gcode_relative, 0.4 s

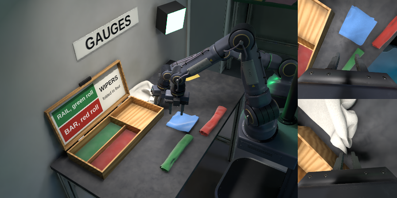R 642 144 28, 22 14 -97, -62 -74 -25, 22. L 437 285 157, 7 0 -100, -90 -43 -7, 45. Base. Camera -94 1193 1068, 48 -63 -62, -82 -56 -7

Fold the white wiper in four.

T1 G91 G1 X0.7 Y-0.1 Z-5.4 A0.0 B0.0 C0.0 S15.1
